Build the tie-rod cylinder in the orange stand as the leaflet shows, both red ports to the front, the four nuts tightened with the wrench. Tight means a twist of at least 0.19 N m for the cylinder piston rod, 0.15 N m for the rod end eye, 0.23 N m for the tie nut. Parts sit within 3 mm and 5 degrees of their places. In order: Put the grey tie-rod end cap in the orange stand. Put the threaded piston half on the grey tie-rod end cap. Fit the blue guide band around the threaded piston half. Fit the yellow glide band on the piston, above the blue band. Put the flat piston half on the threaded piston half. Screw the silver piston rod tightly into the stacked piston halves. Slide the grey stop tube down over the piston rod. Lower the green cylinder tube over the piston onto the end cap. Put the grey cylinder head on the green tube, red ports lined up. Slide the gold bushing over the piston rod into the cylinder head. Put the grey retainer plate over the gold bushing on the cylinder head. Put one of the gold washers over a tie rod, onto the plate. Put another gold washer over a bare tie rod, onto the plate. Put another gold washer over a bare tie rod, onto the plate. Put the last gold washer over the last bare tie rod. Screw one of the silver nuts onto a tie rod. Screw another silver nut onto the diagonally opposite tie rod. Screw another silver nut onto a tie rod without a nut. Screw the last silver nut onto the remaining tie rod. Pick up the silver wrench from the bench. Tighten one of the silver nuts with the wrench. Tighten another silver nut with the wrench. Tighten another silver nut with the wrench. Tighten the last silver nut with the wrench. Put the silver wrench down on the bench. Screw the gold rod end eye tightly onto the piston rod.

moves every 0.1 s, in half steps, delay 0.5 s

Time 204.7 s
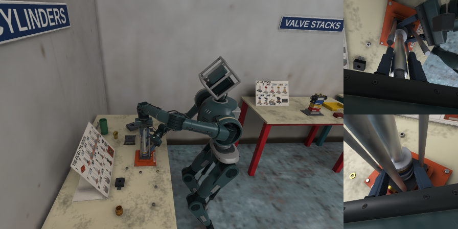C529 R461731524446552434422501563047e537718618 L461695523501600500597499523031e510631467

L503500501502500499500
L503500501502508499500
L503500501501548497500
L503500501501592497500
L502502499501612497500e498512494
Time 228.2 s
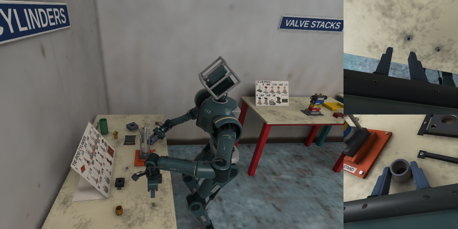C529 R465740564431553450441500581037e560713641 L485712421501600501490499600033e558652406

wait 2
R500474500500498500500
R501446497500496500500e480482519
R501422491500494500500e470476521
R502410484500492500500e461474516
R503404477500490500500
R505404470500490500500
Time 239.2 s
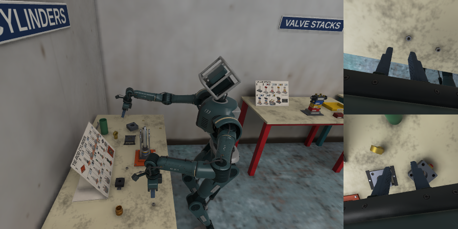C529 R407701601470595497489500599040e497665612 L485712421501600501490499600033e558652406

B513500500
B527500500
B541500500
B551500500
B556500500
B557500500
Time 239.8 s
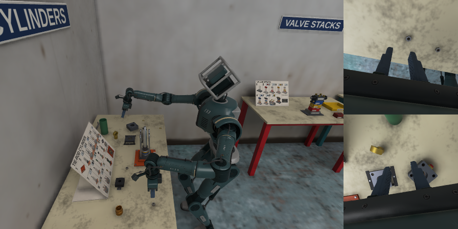C529 R406701600469595497489500599040e497665612 L484711420500600501490499600033e558652406

B552500501
B543499501
B531499500
L503498501 B517500500
hold
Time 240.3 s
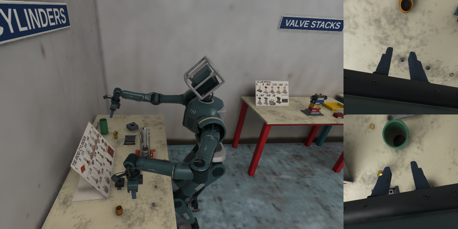C529 R378702597470595497489500599040e468665609 L455712417501600501490499600033e529652403

hold
hold
hold
hold
hold
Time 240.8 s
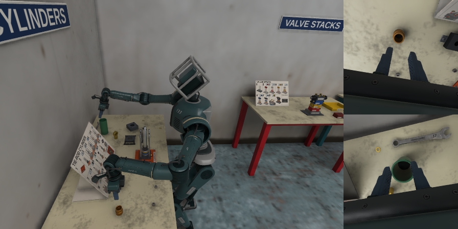C529 R362702596470595497489500599040e453665607 L440712416501600501490499599033e514652401

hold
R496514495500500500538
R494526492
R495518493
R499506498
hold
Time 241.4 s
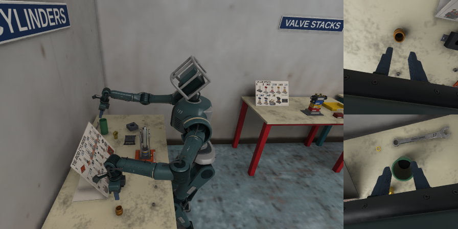C529 R363702596470595497489500599040e453665607 L441712416501600501490499599033e515652401

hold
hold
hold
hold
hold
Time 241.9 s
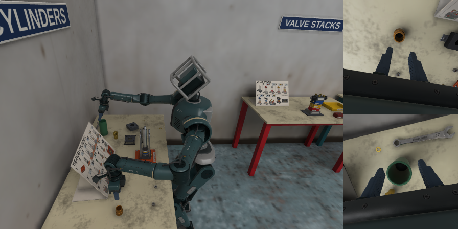C529 R363705594470595497489500599077e453666605 L441712416501600501490499599033e514652401

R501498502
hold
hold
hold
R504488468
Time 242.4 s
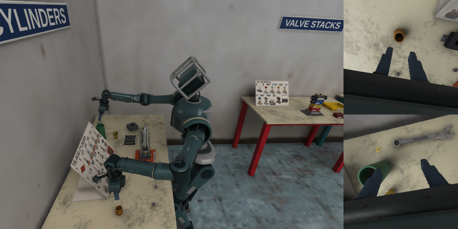C529 R363705595470595497489500599078e453666605 L441712416501600501490499599033e514652401

R507478434
R509476414
R510484416500502500500
R508508440
R504530472
R501526491
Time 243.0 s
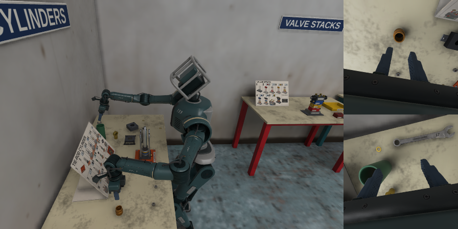C529 R363703590470595497489500599078e453666604 L441712416501600501490499599033e514652401

R500510496
hold
hold
R507516501498500501500
R514530503496498502500
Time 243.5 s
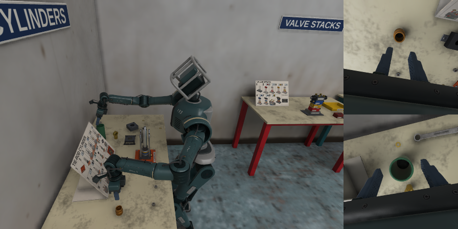C529 R365705575470595497490499599078e452668599 L441712416501600501490499599033e514652401

R510534504
R503526501
R500516500
hold
hold
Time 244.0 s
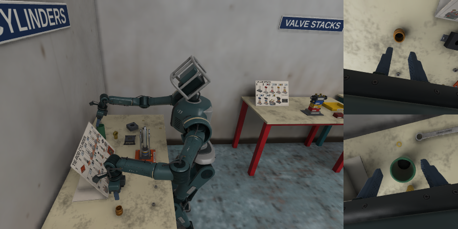C529 R366706574469595497490500599078e453670600 L441712416501600501490499599033e514652401

hold
R500500500500500500491
hold
hold
R500500500500500500491
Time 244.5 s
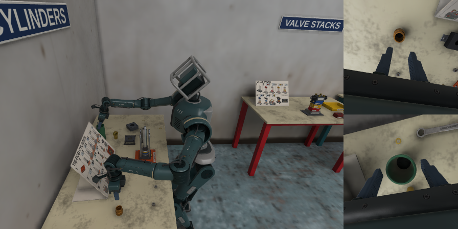C529 R367712575469595495489501599078e454674602 L441712416501600501490499599033e514652401

hold
R500500500500500500491
hold
hold
hold
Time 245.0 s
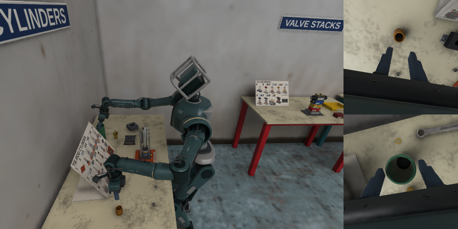C529 R367712575469595495489501599060e454674602 L441712416501600501490499599033e514652401

hold
R502472499500490500500
R507444495500476500500
R518412481499456503500
R536398472501438502500e499474518
R553400465500428500500e503482516
R564412460498426501500e501484519
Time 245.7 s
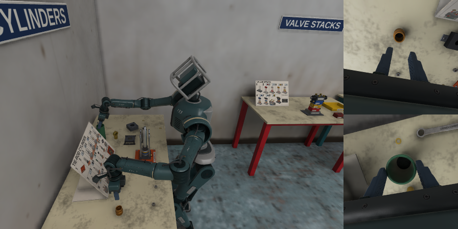C529 R367712575469595495488501599060e454673602 L441712416501600501490499599033e514652401

R570422455498428501500
R576426453499428503500e501478517
R579430451499426503500e500464522
R582434453498426501500e500452522
R586438453500426500500e501446519
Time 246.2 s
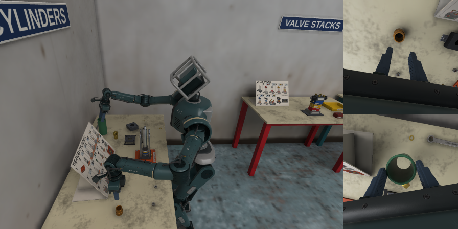C529 R375693570475595483446501584060e453668606 L441712416501600501490499599033e514652401

R588442452500426500500e501444513
R586442453498428501500e500442504 Le500502500
R586440453498428501500e501436497
R587442455500426500500e502434490
R585440455500426500500e502432480
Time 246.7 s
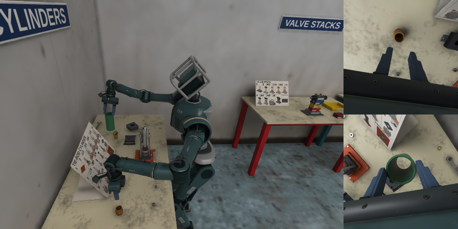C529 R398673556494595469403501523060e454658612 L441712416501600501490499599033e514652401

R585440454498426501500e504428474
R585442455498428501500e506428467
R584442456500428500500e512424462
R582442459500426500500e516422456
R584442456499426498500e522422449
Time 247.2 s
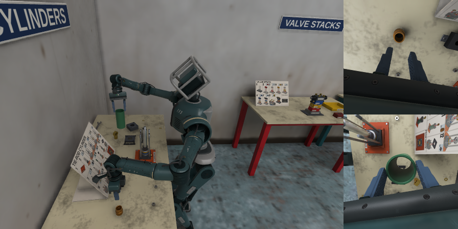C529 R419660545513595472408502461060e454645611 L441712416501600501490499599033e514653401

R582446457499428498500e528424447
R577460461498434501500e529434451
R566476466498442501500e529446460
R541502478500464500500e520466476
R516522491500484500500e507490495
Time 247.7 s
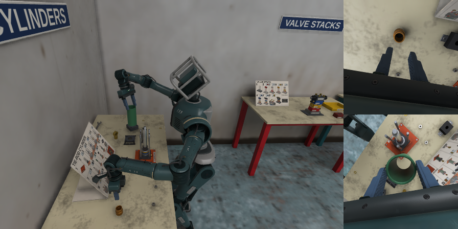C529 R445645532529595489461502408060e457621599 L441712416501600501490499599033e514653401

R502518499e499502503
Re499502503
hold
hold
R506510500
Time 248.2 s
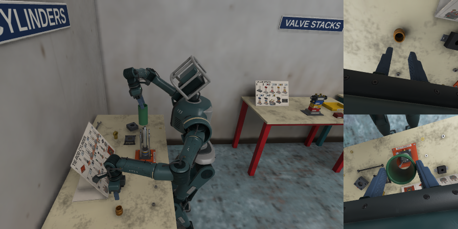C529 R461640524531595504510501401060e463610591 L441712416501600501490499599033e514653401

R513526499501502502500
R511540500
R504548498e490516508
R500550500e490518506
R500546500e490518506
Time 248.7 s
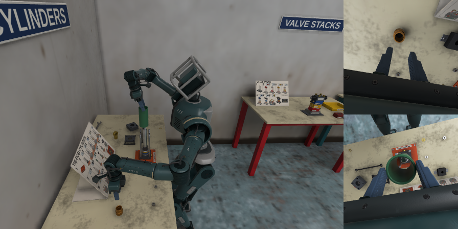C529 R462642524531595504511501401060e462611592 L441712416501600501490499599033e514653401

R501552502e490522506
R501562502e487526505
R501572502e486528504
R500576500e486532502
R501578502e485536500
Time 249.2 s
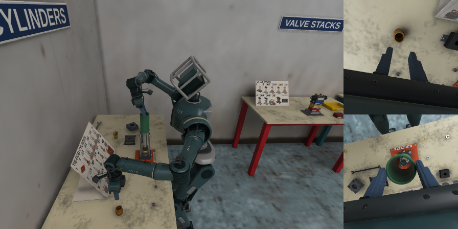C529 R463656523530595504510501401060e460615594 L441712416501600501490499599033e514653401

R501576502e487534499
R502564499e488528498
R502548499e492522497
R500522500e497510497
R501502502
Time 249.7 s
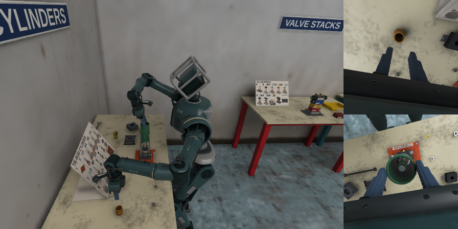C529 R463676524530595504510501401060e456624596 L441712416501600501490499599033e514653401

R500494500
hold
hold
R499498498
R497502499
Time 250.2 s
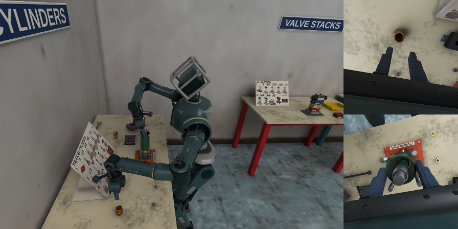C529 R463690524530595505510502401060e454629595 L441712416501600501490499599033e514653401

R497506499500498500500
R500508500
R500510500
R500510500
R500512500
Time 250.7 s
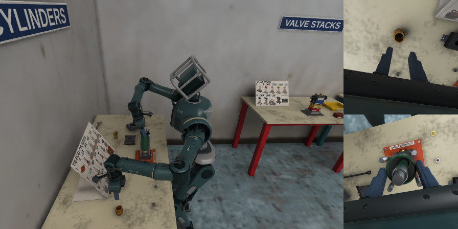C529 R463691524530595505510502401060e454630595 L441712416501600501490499599033e514653401

R500514500
R500508500
hold
hold
R500498500500500500514
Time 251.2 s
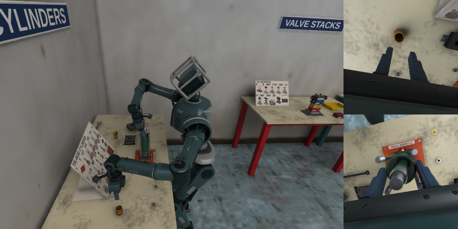C529 R462695523530595505511502401060e453632595 L441712416501600501490499599033e514653401

hold
hold
hold
hold
hold
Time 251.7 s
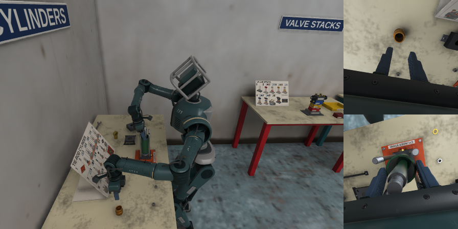C529 R462697523530595505511502401062e453633594 L441712416501600501490499599033e514653401

R500472500
R498442501
R495430504500502500500e512462508
R485432511500506500500
R457454533500514504500
R430478555500520506500
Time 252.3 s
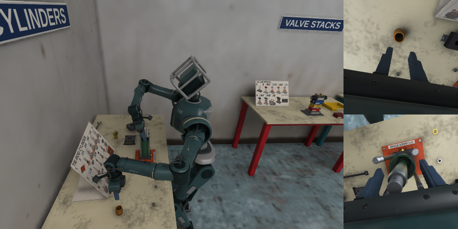C529 R462694523530595505511502401074e453632595 L441712416501600501490499599033e514653401

R417494565500524506500
R414504569501524508500
R415510571501524508500e514504548
R418512573501524508500
R424518577502524510500
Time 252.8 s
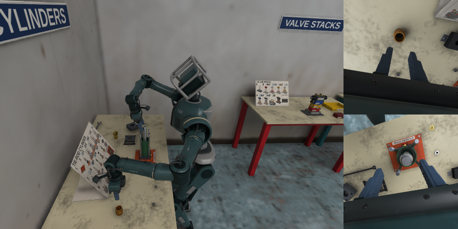C529 R456680528528596502503501400074e456625599 L441712416501600501490499599033e514653401

R432526585503524507500
R444532589503524507500
R454538593503524507500
R468546594504524509500e528514557
R479552595504524509500
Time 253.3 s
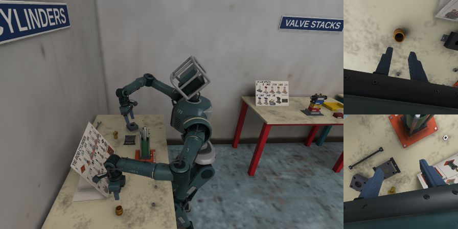C529 R431682550520598496478501402074e459628616 L441712416501600501490499599033e515653401

R489552593503524507500
R496558593505524507500
R502560592505524507500
R506560593505524507500
R508560592505524507500
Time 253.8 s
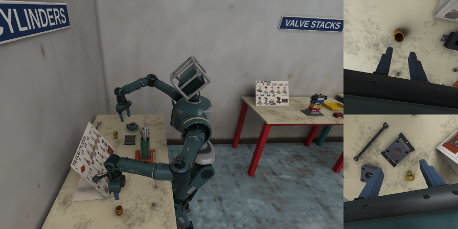C529 R419694576512599495456501410074e465634631 L441712416501600501490499599033e514653401

R509562589505524507500e540522539
R508566586505524507500e538522534
R506568576507524506500e527522523
R506564550503516503500
R503554523503508501500
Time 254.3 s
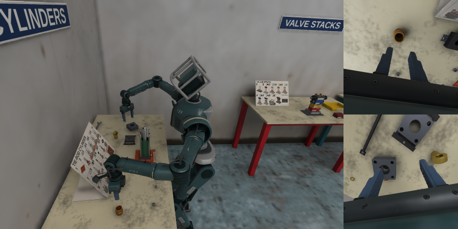C529 R419709599506600496438501422074e474640644 L441712416501600501490499599033e514653401

R501530508503504501500
R500510500
hold
hold
R501502497500500500524
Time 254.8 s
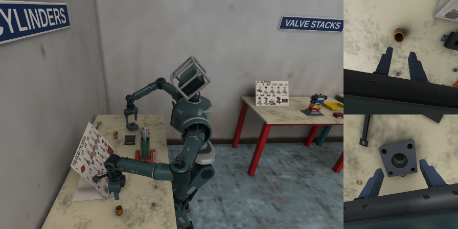C529 R421728618501600500424501435074e482648651 L441712416501600501490499599033e514653401

R501506497
R501510497498502501500
R501510497
R504514498
R504520498501502502500
R501526497
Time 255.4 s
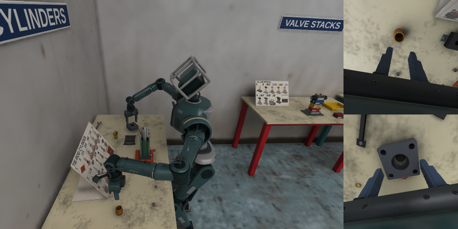C529 R421729618501600500423501436079e482648651 L441712416501600501490499599033e514653401

R502526499
R500516500
R500506500
hold
hold
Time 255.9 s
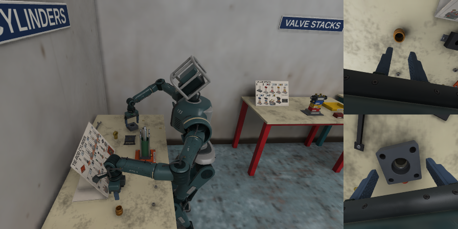C529 R421734617500600500422500437098e481650651 L441712416501600501490499599033e514653401

R500500500500500500460
R500500500500500500460
R500500500500500500460
R500500500500500500460
R500500500500500500490
R500500500500500500490
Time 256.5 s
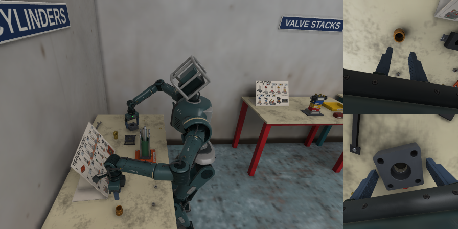C529 R421737617500600500422500437098e481651651 L441712416501600501490499599033e514653401

R500500500500500500490
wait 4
R502474495500506500500
R505446487500516500500
R507416465499530503500
R517398447499542503500e507462501
R521400437501548502500
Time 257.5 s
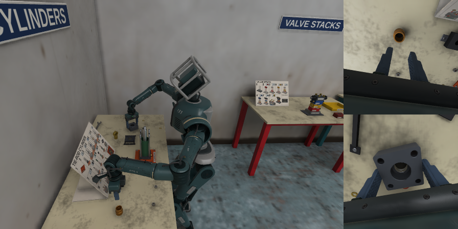C529 R422737617500600500422500437080e481651651 L441712416501600501490499599033e514653401

R524408433500550500500
R526412433500550500500
R527412430501550502500
R526414428501550502500
R528416427498548501500
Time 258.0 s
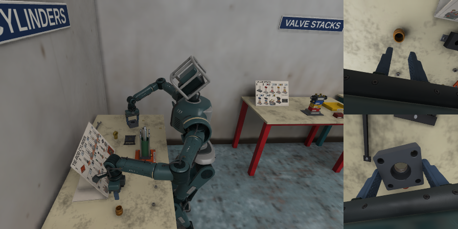C529 R425724611500600500410500455080e483646652 L441712416501600501490499599033e514653401

R528418427498548501500e482456473
R530420427500550500500e479450465
R531422424500550500500e478448459
R530426422501548502500e479448455
R532430421501548502500e478450448
